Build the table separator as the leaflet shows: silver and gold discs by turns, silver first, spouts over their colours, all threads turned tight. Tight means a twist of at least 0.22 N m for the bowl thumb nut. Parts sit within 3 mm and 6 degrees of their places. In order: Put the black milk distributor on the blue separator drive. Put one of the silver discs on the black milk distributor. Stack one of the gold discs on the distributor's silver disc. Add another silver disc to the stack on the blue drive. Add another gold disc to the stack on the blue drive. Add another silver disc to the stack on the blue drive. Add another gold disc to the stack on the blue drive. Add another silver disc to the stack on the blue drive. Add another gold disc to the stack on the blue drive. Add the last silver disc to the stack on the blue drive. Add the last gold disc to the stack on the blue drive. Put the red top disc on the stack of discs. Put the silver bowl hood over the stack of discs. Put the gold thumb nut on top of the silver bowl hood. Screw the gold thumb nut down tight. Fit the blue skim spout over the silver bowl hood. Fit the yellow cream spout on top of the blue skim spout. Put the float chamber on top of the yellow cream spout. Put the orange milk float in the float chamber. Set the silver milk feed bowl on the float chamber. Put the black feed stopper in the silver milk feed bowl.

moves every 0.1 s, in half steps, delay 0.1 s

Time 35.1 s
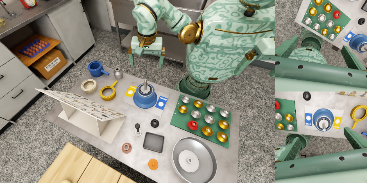C556 R504596354500600499401500511110e501547427 L601587329500600500401500510110e672544341

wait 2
R498500502498502500500
R494502503496504498500
R490506503495506495500
R488508502491508493500 L500498502
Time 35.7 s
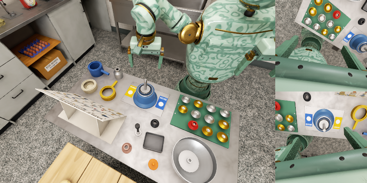C556 R503597354501600497401502513110e501548427 L601587329500600500401500510110e672544341

R486512502489508491500e480538518
R486514500489510491500e476548517 L502498502
R487518494487512488500e474552515
R489522489486510486500e474558513
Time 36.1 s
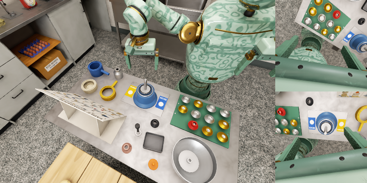C556 R500600354508599489402510519110e497556431 L601587329500600500401500510110e672544342

R494526485484508486500e473566509
R499528478484508484500e474572501
R508528469486506482500e473574487
R519530460488504482500e476570479
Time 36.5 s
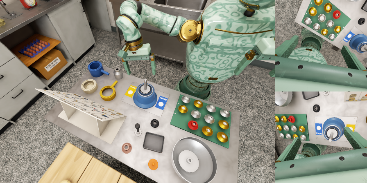C556 R499606350519595476406524523110e491570433 L601587329500600500401500510110e672544341

R530528455490500483500e480564469
R540526457492496483500e483562460
R548524458496494483500e486552452
R557522461502490486500e489540446
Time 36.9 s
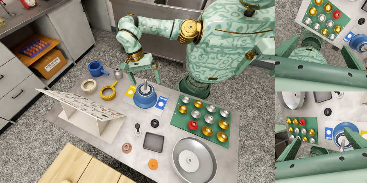C556 R506612340532590471410538520110e486585426 L601587329500600500401500510110e672544341

R563518466505488489500
R564516470507486493500e496524437
R562510475508484497500e502506440 Le500498502
R561504479510484501500e502492440
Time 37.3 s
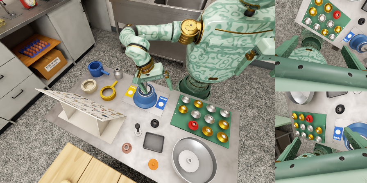C556 R519616332540589478411544514110e485592413 L601587329500600500401500510110e672544342

R561498479511482505500e506478436
R553494482511484509500e509468443 Le500496502
R542494489508488513500e510464451
R531490494508492517500e513458461 Le500500502
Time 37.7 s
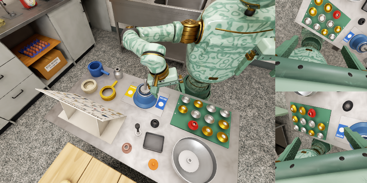C556 R530616329538592489408539507110e486588400 L602587329500600500401500510110e672543342

R523488497508494519500e514450468 Le500506496
R514486498508496519500e515452476
R506484499505498521500e517450480
R498484502505500521500e518448486
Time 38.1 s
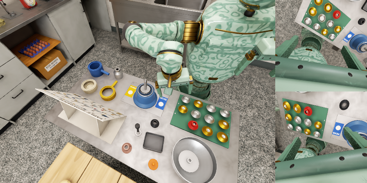C556 R535613327524597497403524505110e489578393 L602587329500600500401500510110e672544341

R494482503503502521500e517450492
R489484505504504519500e516454498
R487484504502504516500e514462500
R487484504502504514500e512470501
